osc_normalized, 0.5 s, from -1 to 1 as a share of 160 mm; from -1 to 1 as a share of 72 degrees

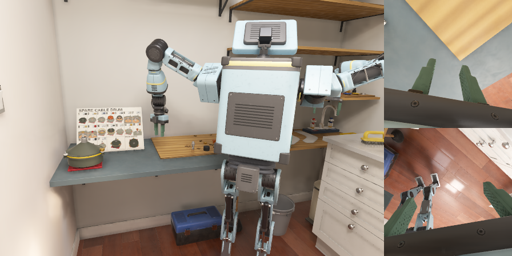R 326 -348 1117, 0 0 -100, 0 -100 0, 110. L 7 578 946, -1 0 -100, -25 -97 1, 40. Base. Camera -1239 -135 1359, 90 36 -25, 38 -93 3

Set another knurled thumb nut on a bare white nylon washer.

[0.000, 0.000, 0.000, 0.000, 0.000, 0.000, -1.00, 0.565, -0.477, -0.056, 0.001, -0.002, 0.182, 0.27, 0.000, 0.000, 0.000]
